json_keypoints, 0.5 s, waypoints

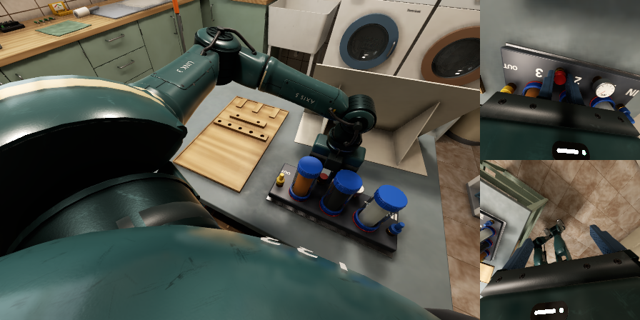R 327 -336 294, 1 -1 -100, -38 -92 1, 110. L 471 161 62, 0 0 -100, 36 -93 -1, 22. Base. Head 50 49. Camera 80 59 516, 42 50 -76, 76 -65 0
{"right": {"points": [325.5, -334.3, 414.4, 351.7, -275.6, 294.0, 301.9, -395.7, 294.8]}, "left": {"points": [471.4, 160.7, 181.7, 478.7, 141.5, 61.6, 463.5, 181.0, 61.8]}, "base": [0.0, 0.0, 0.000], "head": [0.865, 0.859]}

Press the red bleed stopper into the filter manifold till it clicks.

{"left": {"points": [471.5, 160.5, 164.1, 476.5, 147.3, 44.0, 465.9, 174.9, 44.1]}, "head": [0.863, 0.859]}
